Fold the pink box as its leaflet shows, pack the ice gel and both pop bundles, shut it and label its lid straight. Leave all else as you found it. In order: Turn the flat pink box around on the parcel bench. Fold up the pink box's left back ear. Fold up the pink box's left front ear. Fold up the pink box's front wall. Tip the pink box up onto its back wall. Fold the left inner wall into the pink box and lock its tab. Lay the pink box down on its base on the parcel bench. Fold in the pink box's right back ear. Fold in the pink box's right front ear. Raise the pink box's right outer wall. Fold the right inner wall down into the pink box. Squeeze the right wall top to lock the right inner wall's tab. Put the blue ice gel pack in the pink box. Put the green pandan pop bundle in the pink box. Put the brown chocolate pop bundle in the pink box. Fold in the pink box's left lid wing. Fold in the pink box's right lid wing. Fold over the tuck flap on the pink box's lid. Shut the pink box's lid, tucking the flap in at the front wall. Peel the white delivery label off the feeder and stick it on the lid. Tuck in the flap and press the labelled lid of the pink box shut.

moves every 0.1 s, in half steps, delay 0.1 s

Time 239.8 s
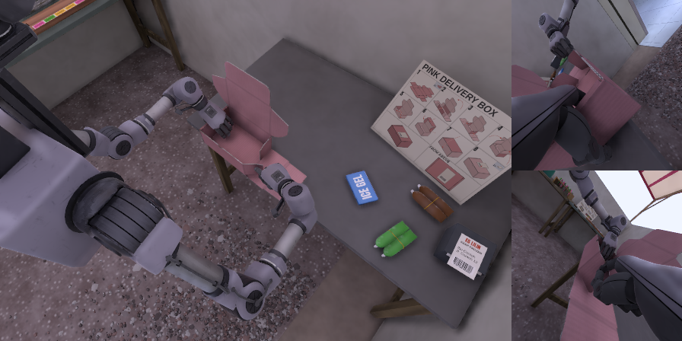C562 R498741372490594532443468575000t532578594i526609622m505540564r489537558l473536554e479698273 L449747430516597519432497573054t515488624i524420625m505420625r487425622l466424610e372698386

R464496551483492511500i500502500
R459494542483482502500
R457492534482474496500i500503499
R465490523484470491500
R472490515487468489500i500503498
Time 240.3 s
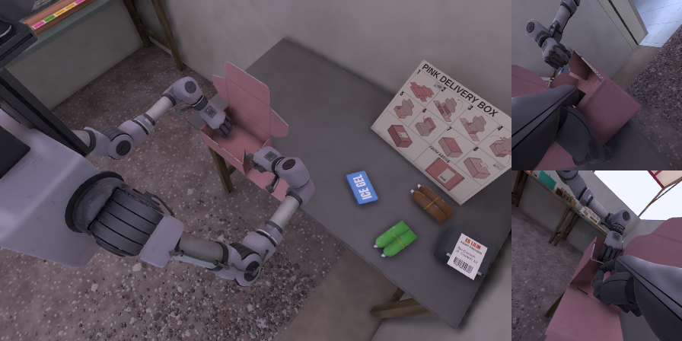C562 R489740382484597517433477570000t532578594i526609622m505540564r489537558l473536554e477702292 L449747430516597519432497573054t515488624i524420625m505420625r487425622l466424610e372698386

R478492509487466489500
R478494509487466493500i500503499
R480498509484466500500
R481500503484468504500
R487500498488480504500
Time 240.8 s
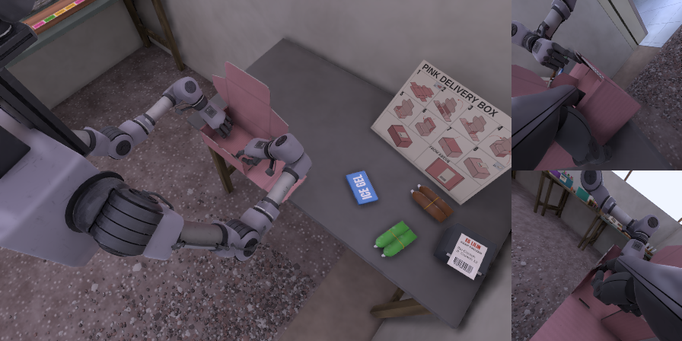C562 R484738385487599501414488549000t532578594i526610621m505540564r489537558l473536554e476701308 L449747430516597519432497573054t515488624i524420625m505420625r487425622l466424610e372698386

R494502492496492502500
R513500500511498494500
R534498509522502491500
R557498506527506490500
R569502493525508496500
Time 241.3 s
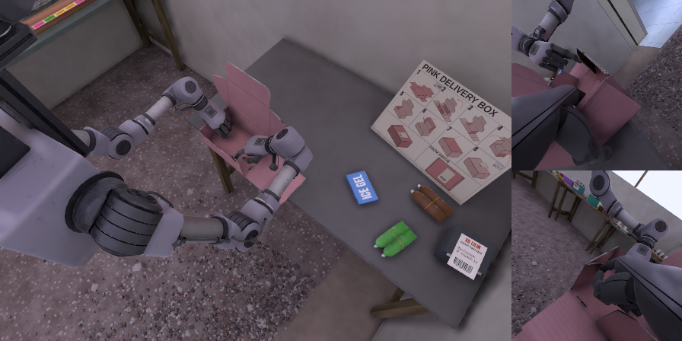C562 R489738386491599509411488545000t532578594i527612621m505540564r489537558l473536554e479699307 L449747430515597519432497573054t515488624i524419625m505420625r487425622l466424610e372697386

R569502472517506498500
R562502456511502499500i500499500
R550502441506496499500i500498501
R534502437503490501500
R518502457
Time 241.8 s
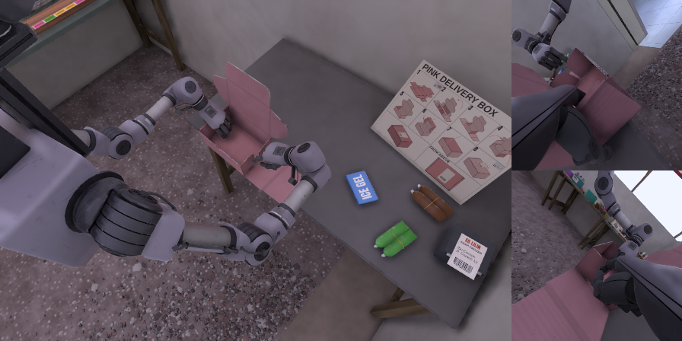C562 R504738375492598519411484543000t532578594i526611621m505540564r489537558l473536554e487695295 L449747430516597519432497573054t515488624i524419625m505420625r487425622l466424610e372697386

R507502483498496501500
hold
hold
hold
hold
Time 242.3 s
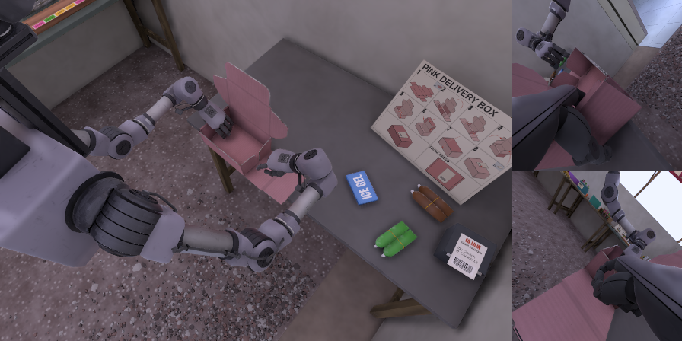C562 R504738373491598518410484541000t532578594i526610622m505540564r489537558l473536554e487695295 L449747430516597519432497573054t515488624i524419625m505420625r487425622l466424610e372697386

R496502497
hold
hold
hold
R501508486512494505500
R505516475524488512500
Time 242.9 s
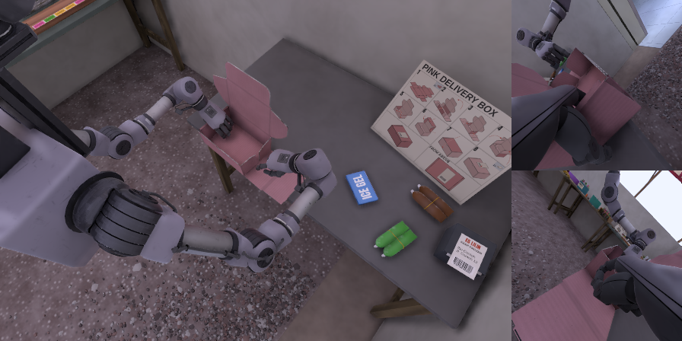C562 R504739372488597523410480537000t532578594i526610622m505540564r489537558l473536554e487695294 L449747430515597519432497573054t515488624i524419625m505420625r487425622l466424610e372697386

R508522464530486514500
R509522466532490513500
R507524467533494514500
R507522467533496512500
R507522467534500509500
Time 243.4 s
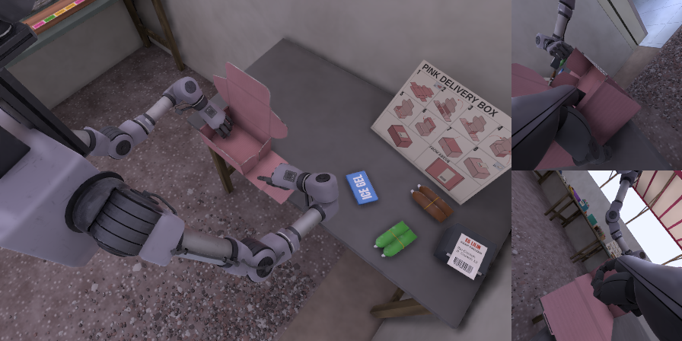C562 R506744365476584549411461522000t532578594i526610622m505540564r489537558l473536554e487695287 L449747430516597519432497573054t515488624i524419625m505420625r487425622l466424610e372697386

R507522467536504508500
R507524467535506506500
R505522468534508505500
R506522469534512500500
R506524469533516498500
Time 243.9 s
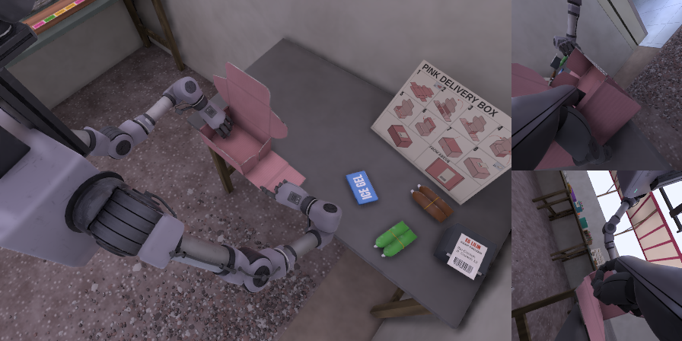C562 R508749358478563574413453515000t532578594i526610622m505540564r489537558l473536554e483697281 L449747430516597519432497573054t515488624i524419625m505420625r487425622l466424610e372697386

R506524469533518498500
R505522470530520497500
R506522472528520494500
R506522472528522492500
R506522472525524491500
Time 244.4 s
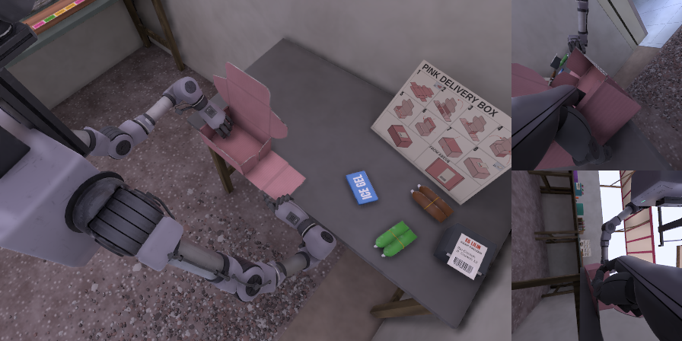C562 R510753351496541591414452518000t532578594i526610622m505540564r489537558l473536554e478700277 L449747430516597519432497573054t515488624i524419625m505420625r487425622l466424610e372697386

R506522472525526491500
R507520474524526490500
R505522475521528489500
R505520475518528486500
R505520475518530486500
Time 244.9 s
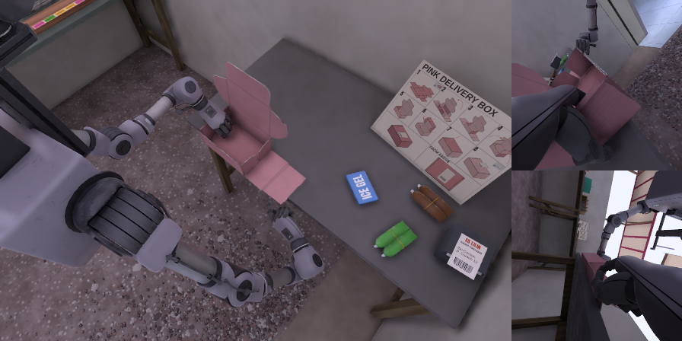C562 R512757346520524595415456529000t532578594i526610622m505540564r489537558l473536554e471703274 L449747430516597519432497573054t515488624i524419625m505420625r487425622l466424610e372697386

R506520477515530485500
R506520477513530486500
R506520477513530486500
R508518480510530485500
R512508498506520490500
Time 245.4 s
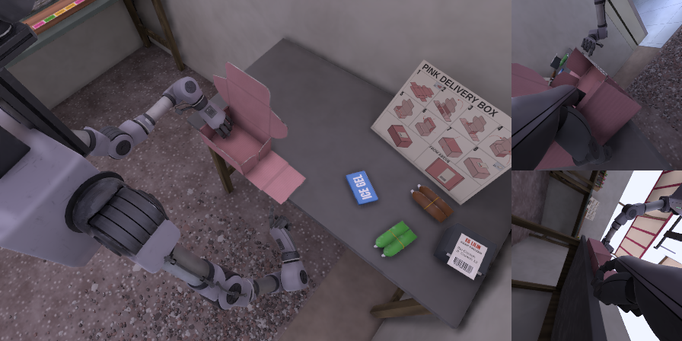C562 R515762340549507587420464548000t532578594i526610622m505540564r489537558l473536554e463706274 L449747430516597519432497573054t515488624i524419625m505420625r487425622l466424610e372697386

R519500515503508496500
R524496528
R522490529501498502500
R516470521506494503500
R511448512514488509500
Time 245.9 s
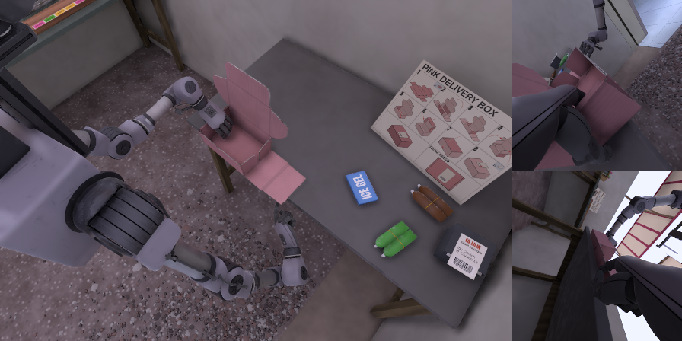C562 R520759345548505587420462546000t532578594i526610622m505540564r489537558l473536554e467705279 L449747430516597519432497573054t515488624i524419625m505420625r487425622l466424610e372697386

R508438514515482515500
R502436521510476519500i500501499
R498444526503474523500
R493454524498474526500i500501499
R490460524492474527500
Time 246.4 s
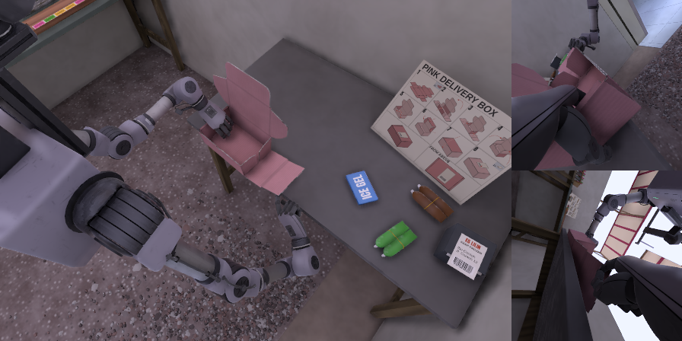C562 R520744351529506595421445527000t532578594i526610621m505540564r489537558l473536554e471703277 L449747430516597519432497573054t515488624i524419625m505420625r487425622l466424610e372697386

R486464525487474527500
R485468524485476526500
R485470524482476525500
R481470524477478526500
R480470526476478524500
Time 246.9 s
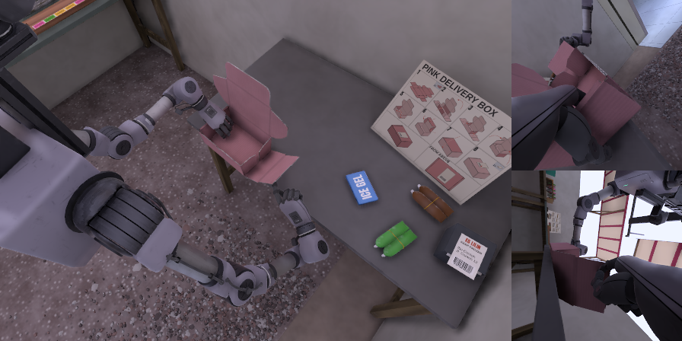C562 R515735359502527596432430521000t532578594i526610621m505540564r489537558l473536554e474701274 L449747430516597519432497573054t515488624i524419625m505420625r487425622l466424610e372697386

R477470528475480522500
R472468533474482523500i500500501
R467470536472484524500
R462470539472486524500
R459472542475490520500i500501499
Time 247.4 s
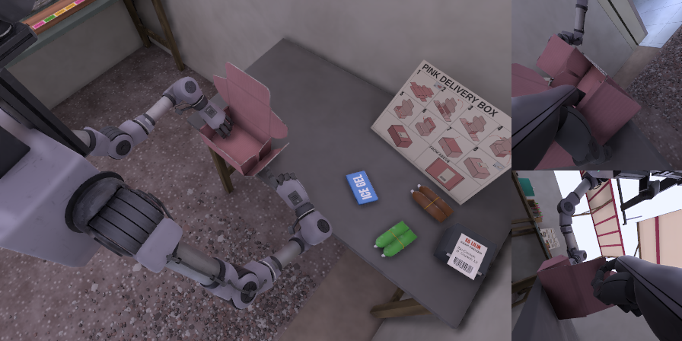C562 R507729367482545588443423528000t532578594i526610622m505540564r489537558l473536554e475700274 L449747430516597519432497573054t515488624i524419625m505420625r487425622l466424610e372697386

R455474547476492519500i500500499
R453480548478494518500
R454486545482498517500i500501500
R469492528487500509500
Ri500502500
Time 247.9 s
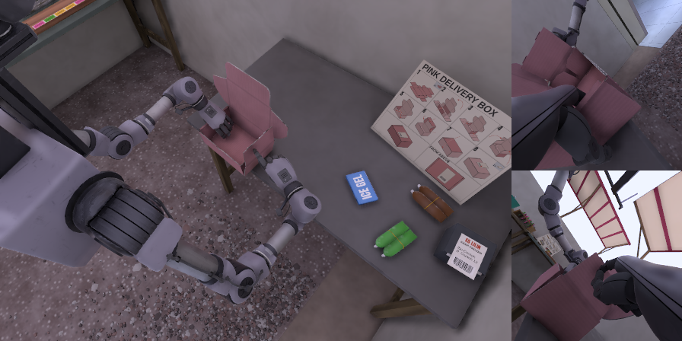C562 R496725379471556578453421539000t532578594i526610622m505540564r489537558l473536554e473702277 L449747430516597519432497573054t515488624i524419625m505420625r487425622l466424610e372697386

R499500498500500500500
Ri500502499
R499502498i500502499
Ri500499500
Rt500493508m500499504r500500501
Rt497473524i500497502m500500522r501495512l501498505
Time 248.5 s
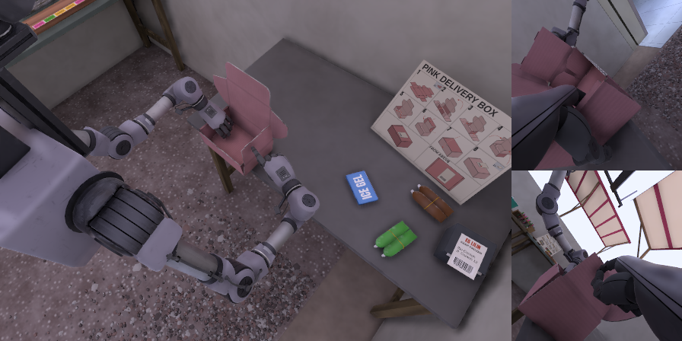C562 R496724379471556578453421539000t533577595i526611621m505540564r489537558l473536554e473702277 L449747430516597519432497573054t515488624i524419625m505420625r487425622l466424610e372697386

Rt490436532i499493504m500526553r500510546l501498527
Rt486424523i499495503m500559556r497547562l497521550
Rt486442509r495565550l488561546
Rt490464496m500540511r495561520l487565524
Rt495483496m500520500l491543501
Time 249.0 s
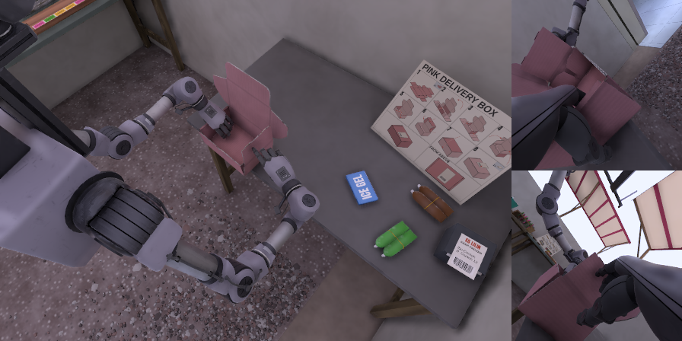C562 R496724379471556578453421539083t518501627i526606624m505592626r486584624l467570610e473702277 L449747430516597519432497573054t515488624i524419625m505420625r487425622l466424610e372697386

Rt498490497m500511499r499514498
Rl498507496
Rl499505497
Rm500501500r500501500l499505498
Rt500506501i500499500m500498500r500499500l501494504
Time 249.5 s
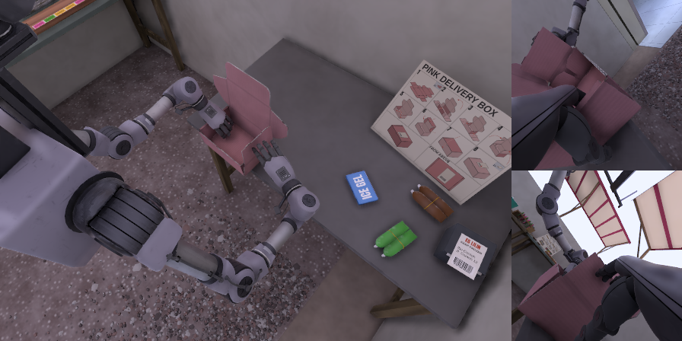C562 R496724379471556578453421539096t515488623i526605624m505606625r484606622l461601603e473702277 L449747430516597519432497573054t515488624i524419625m505420625r487425622l466424610e372697386

R493494504495498503500t500509501i500496501m500494500r500496500
R485486510488496504500t500509501i499493501m500491500r501492500
R481480515487494505500t500507500i499491500m500490500r501490500l501495502
R481480515486494503500t500506500i499495500m500494500r501490500
R475486520488496499500i500496500m500494500r500496500
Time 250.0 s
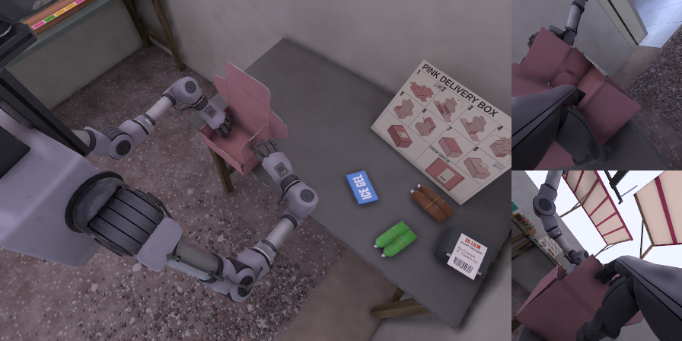C562 R493721381466561571454423544080t515499624i525595625m505595625r485595622l462592608e473702278 L449747430516597519432497573054t515488624i524419625m505420625r487425622l466424610e372697386

R469496528490500494500m500499500r500496500l500498501
R466506529491500491500t500507500i500496500m500498500
R466514529490500490500t500513500i500494500m500497500
R466528529484500483500t499500500i500498499m500498500
R464540530478500475500t500499500i500499500
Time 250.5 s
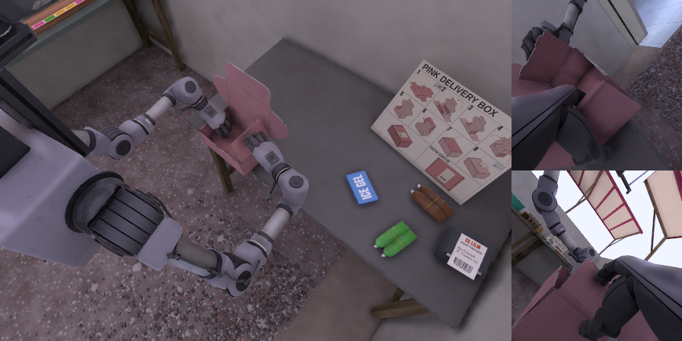C562 R485724389472571564447433552066t515510624i525591625m505591625r485591622l463590609e470705283 L449747430516597519432497573054t515488624i524419625m505420625r487425622l466424610e372697386

R472542524473498474500i500497500m500497500r500497500l500498501
R481534515472498477500t500501500m500499500r500499500l500499500
R490532507470498477500t500502500i500495500m500496500r500496500l501496501
R496532502470496477500t500506500i500497500m500499500r501494500l501495500
R501534497469496476500t500510500i500496500m500498500
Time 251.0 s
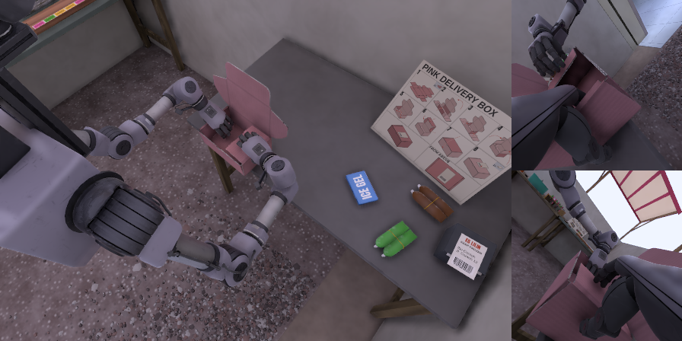C562 R481733393487588545436457564066t515507624i524588625m505589625r485589622l463587609e469705289 L449747430516597519432497573054t515488624i524419625m505420625r487425622l466424610e372697386

R506532494470498477500t500507500
R506524494471498479500t500507500i500495500m500497500r500496500l501497500
R503514496475498482500t500505500i500495500m500496500r500495500l501496500
R501506497476500485500t500505500i500495500m500496500l501496500
R501504497476500485500t500504499i500495500m500496500r500496500l501496500
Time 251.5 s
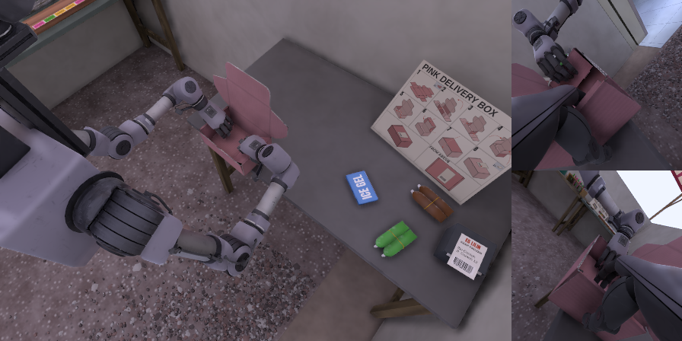C562 R483739391502598522430486570051t515518624i524583625m505585625r486581622l465581609e470705296 L449747430516597519432497573054t515488624i524419625m505420625r487425622l466424610e372697386

R500504500476500485500t500504499i500495500m500496500r500496500l501497500
R500506500476500485500i500495500m500496500l501497500
R501506497476500485500t500503500i500495500m500497500r500497500l501497500
R501504497475500486500i500496500m500497500r500497500
R507512501481500499500t500503500i500496500r500497500l501498500
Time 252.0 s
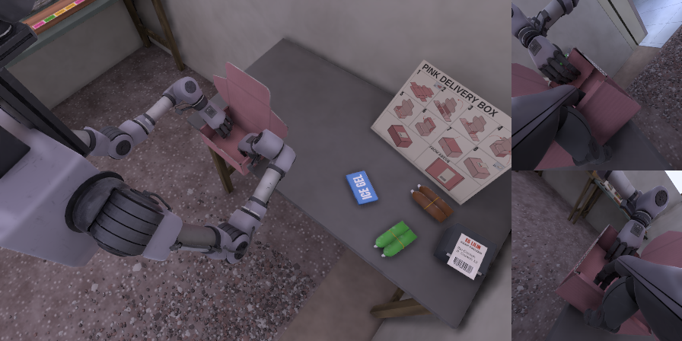C562 R484740390515599498430512570040t515523623i523578625m505579625r487575622l466575609e468705305 L449747430516597519432497573054t515488624i524419625m505420625r487425622l466424610e372697386

R514520506488502516500t500503500i500496500m500497500r500497500l501497500
R514518501495502516500i500496500
R507508501t500503500i500496500m500497500
Rt500503500i500496500l500498500
Rm500498500r500498500l500498500
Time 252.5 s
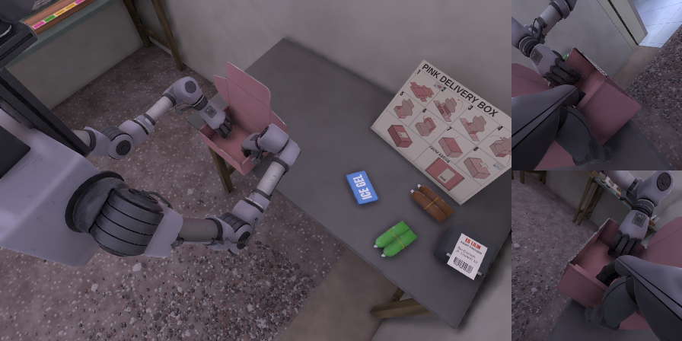C562 R485742391507599493429510570033t515526624i523574625m505576625r487573622l467572609e471703309 L449747430516597519432497573054t515488624i524419625m505420625r487425622l466424610e372697386

Rt500503500i500496500m500498500l501497500
Rm500497500
R502500495502500504500t500502500i500496500r500498500l501498500
R505500493506500508500t500502500i500495500m500497500l500498500
R507502492510500510500t500502499l500498500
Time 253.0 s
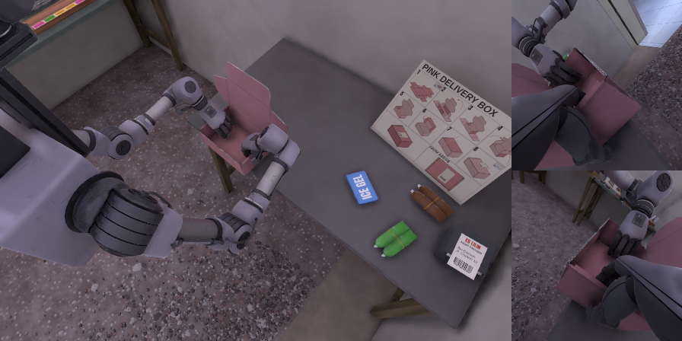C562 R486742391505600495429507570028t516530624i523572626m505573625r487572622l467569609e471703308 L449747430516597519432497573054t515488624i524419625m505420625r487425622l466424610e372698386

R509502491511500512500t500503499i500494499m500497499r500498499l501498500
R508500489511500512500t500504499i499494499m500496499r500498499l501498500
R508500489511500512500t500504499i499493498
R510500488511500512500t500504499i499492498l500499500
R511498487511500512500t500505499m500495499
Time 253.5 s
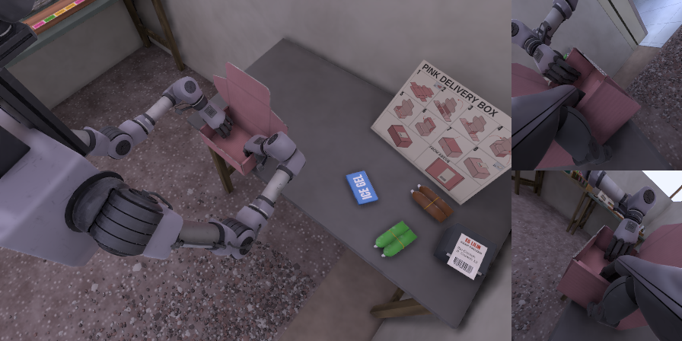C562 R486742391495600505429493570023t516534622i523572626m505572625r487571622l468568609e474703303 L449747430516597519432497573054t515488624i524418625m505420625r487425622l466424610e372698386

R511498487511500512500i499491498
R511498487511502512500t501505499i499490498m500494499 Lt500501500i500500501m500498500r499493500l499494500
R510498490508502507500t501506498i499489498m500494498 Lr499492500l498492500
R509498491t501507498m500493498r500497499 Li500502500m500499500l499494500
Rt501508497i499488497 Li500502500m500499500l499497500
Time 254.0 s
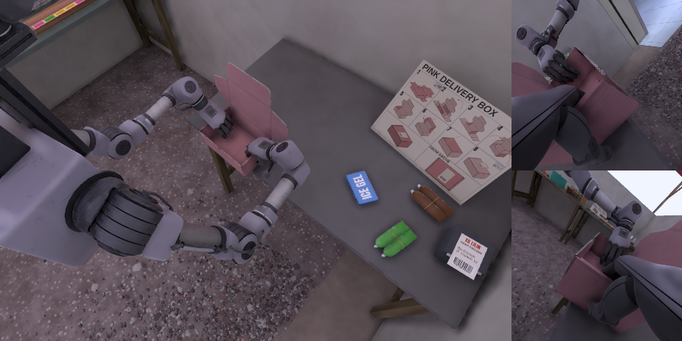C562 R487742390487598513430481569020t516536622i523571626m505571626r487571622l467569610e475702301 L449747431516597519431497573057t515489624i524415625m505418625r486419622l465418610e372698386

Rt501509497m500493498 Li500503500
Rt501510497i499487497m500493498 Lr500499500
Rt501511496m500493498l500497499 Li500504501
Rt501512496i499487497m500493498r500498500
Rt501513495i499487496m500492497r500498500l500497500 Li500505501
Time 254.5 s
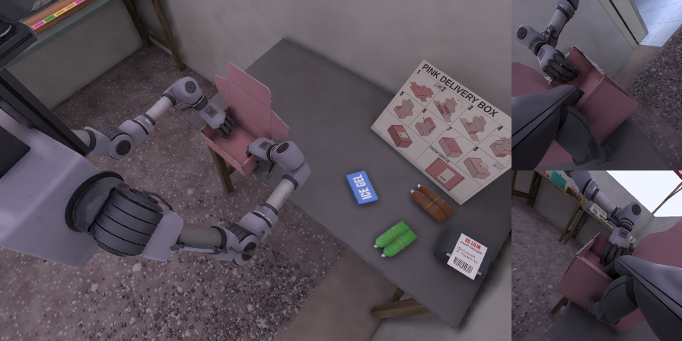C562 R487742389487598513430481569015t516538622i522568625m505569625r487569621l468568609e475702300 L449747431516597519431497572058t515489624i524415625m505417625r486417622l464416610e372698386

Rt501514495i499486497r500498500 Li499505501
Rt502515494i499486496r500497500 Li499505502
Rt502515494m500493498l500496499
Rt502517493i499486496m500492498r500497500
Rt502518492i499486495r500497499 Li499505501
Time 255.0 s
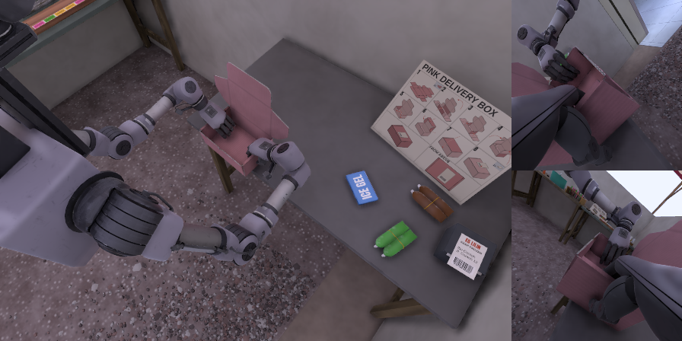C562 R488742389487598513430481569010t515540622i522565625m505566624r487567621l468566609e475702300 L450747430516597519431497573057t515489624i524417626m505417625r486417622l464416610e372698386

Rt503519492i499486496m500493498r500497499
R501498497t503520491i499486496m500493498l500498500
Rr500498500l500498500
Rt503520491i499486496m500493498l500498500
Rt503520491i499487496l499497500
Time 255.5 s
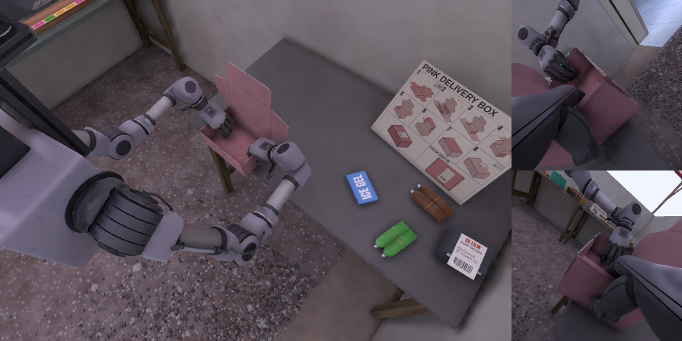C562 R488743389487598513430482569004t515543621i522561625m505562624r488564621l468565609e475702300 L450747430516597519431497573057t515489624i524418626m505417625r486417622l464416610e372698386

Rm500494498r500498500l499497500 Li500504500
Ri499487495l499497500
Rt503520490i499486495m500493498l499497500
Rr500498500l499497499
Rt503521490l499496499
Rr500497499l499496499 Li500503500
Rl498498500
Rl498498500 L487510505
Rl498498500 L477484512
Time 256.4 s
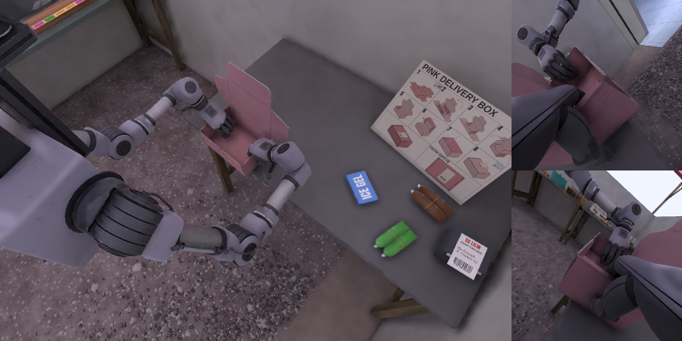C562 R488742389487598513430481569004t515542622i522561625m505561625r488563621l468564609e475702300 L449747431515597519431496572058t515489624i524416625m505417625r486417622l464416610e372698386

R506500506l498497500 L483468520
R517502518l498497500 L508464528i500499500
R527502529l498497500 L526470532
R528502531t504522489l498497499 L529474532i500497500
R524504528l497497499 L525476530
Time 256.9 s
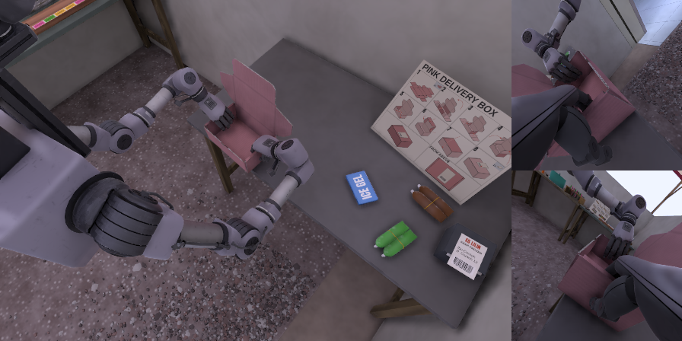C562 R492742394487598513430481569004t515542622i522561625m505561625r488562621l469563609e478700306 L451740437513597521431493572057t515489624i524418626m505417625r486417622l464416610e375693392

R524504528t504521490l497498500 L524476528t500499500i500501500l500499500
R519504524t501510496i500493498m500497499r500499500l499499500 L520464521t500496500i500504500m500504500r500504500l500502500
R511502512t499500500i500499500m500500501r500501500l500500501 L511444512498500501500t500495500i500505500m500505500r500505500l501503500
Rt499499500i500501500m500501500l500501500 L500438504490500503500
Rt500499500r500501500 L496442505480498506500t501495500i500503500m500501500r500503500l501504499
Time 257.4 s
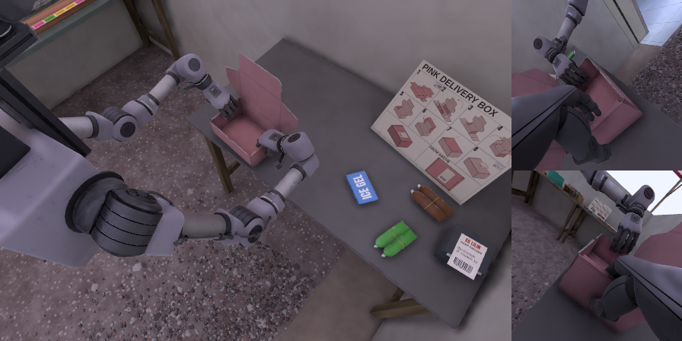C562 R496742398487598513430481569006t515541622i522562625m505562626r488563621l469563609e480698312 L455728441512597519431494572048t515485624i523422626m505422625r486421622l465419610e379686398

Ri500501499m500501499r500501500l500501500 L489464513474496507500t501486499i499507499m500502500
Rt500499500i500501500m500502500r500502500l500502500 L476482524472496508500t500499500i500501500m500501500l500501500
R499484498t500493500i500505500m500506500r499506500l499505500 L473498521479498507500t500503500i500499500l500501500
R500452500t500484501i501510500m500510500r499509501l498509500
R500430500498500496500t500483502m500508500r499509501 Ll500501500
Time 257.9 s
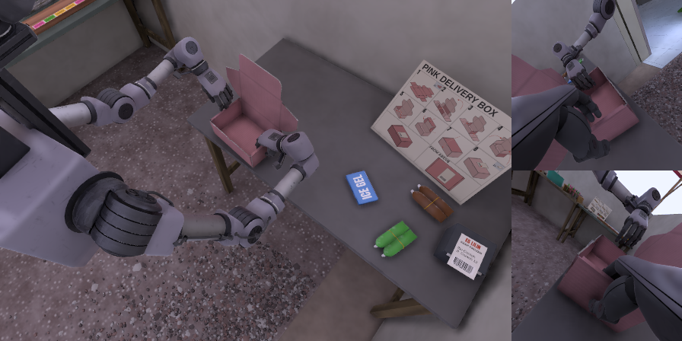C562 R496739398487598513430481569018t515534622i522568625m505568625r487568621l467568609e480698311 L450723445506600501430503571044t515482624i523424625m505423625r486422622l466422609e379677408

R500422500494500489500t500488502i500505500m500504500r500505501l499504500
R506434494491502482500i500499500r500501500
R518452486490502481500i500498500m500499500r500499500 L498500501
R520472483492502484500
Rr500499500
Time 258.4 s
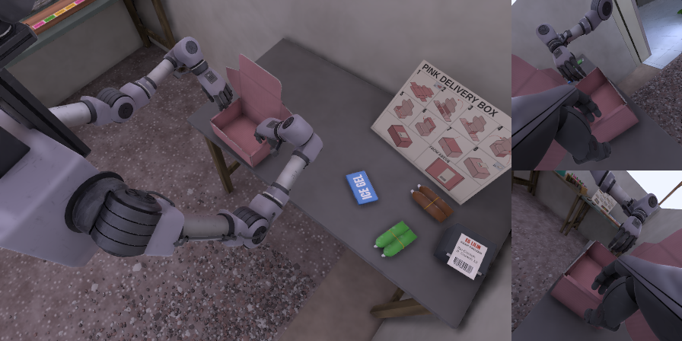C562 R500723395502600506430497571034t515522624i523571625m505572625r487572622l467573609e484695310 L450723445506600501430503571046t515484624i523423625m505423625r486422622l466422609e379677407

hold
hold
hold
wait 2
R501500502
hold
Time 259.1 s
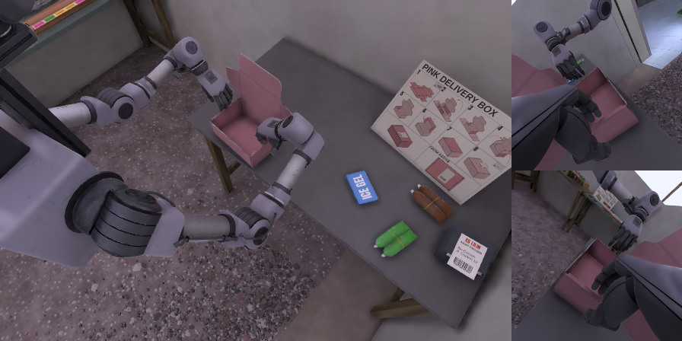C562 R499723395501600506430497571034t515522624i523571625m505572625r487572622l467573609e484695310 L450723445506600501430503571046t515484624i523423625m505423625r486422622l466422609e379677407

hold
hold
R498508501500504500500t500501500i500499500m500498500r500498500l500498500 L504504503t500498500i500502500m500502500r500502500l500502500
R498516501500508500500t500504499m500499500 L508506502500502500500t500495500i500505500m500504500r500505500l501505500
R498520501t500509498i500496499m500498499 L510506502500504500500m500504500
R501520497t500501500i500501500m500501500 L510504502500504500500t500496500i500505500m500504500r500505500l501505500
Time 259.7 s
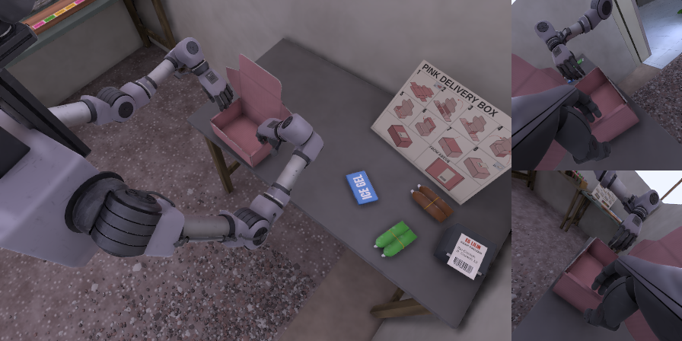C562 R499725395501600506432496573031t515524624i523571625m505570625r487570622l467571609e483696309 L451724445506600501430503572040t515481624i523426625m505426625r487425622l466425609e380675408

R503520496500502500500t500504500i500498500m500499500 L511506503500504500500t500497500m500504500
R506526494t500496501i500501501m500500501 L510508502500504500500m500501500r500502500
R505534493 L505512502t501488498i499507499m500503500r500501500
R507540492i500501502 L499516503t500499500i500501500m500501500
R509546491t500498500 L496518502t500496500i500503500m500502500
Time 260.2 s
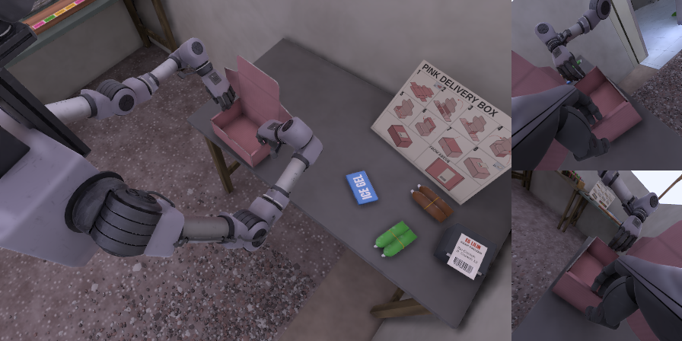C562 R499727396499600508432494573029t515525624i522569624m505570625r487570622l467571609e483696308 L454726446506600501433504574028t516473623i522431625m505430625r487429622l467429609e382670411

R508552489 L492526502t499505501i500498500m500500501
R508554489i500502502 L490532503
R496502497500500500500t500499500i500503503m500502501r500501500l500501500 L496502497500500500500m500499501
hold
Rt500499500
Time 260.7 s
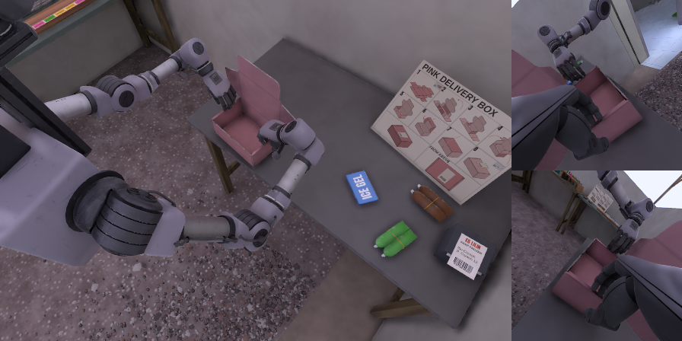C562 R500726396496599510432490573032t515524624i523572626m505571626r487570622l467571609e483697308 L454727446508600500433506574032t515476624i523430625m505430625r487430622l467429609e382670411

Ri500499499
L499502498
hold
Ri500500499 Lm500500501
hold
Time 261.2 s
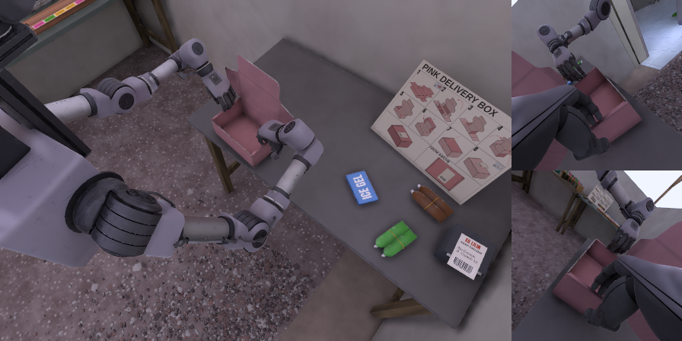C562 R499727396498599510432491573033t515523624i523571625m505571625r487571622l467572609e483696308 L454727446508600500433505574032t515477624i523430625m505430626r487430622l467429609e382670411

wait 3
R501480497m500500501r500499500l500499500 L497478499
R500456500502500499500t500502500i500499500m500500501 L497452499
R499444507515502499500t500495501i501506501m500506500r499506501l499506501 L501436502i500501500m500500499
R501450515529506498500t500482502i502518502m500517501r498519501l496517500 L503442501
R499454514538510498500t500473500i502523500m500524500r498527500l495524497 L500462500
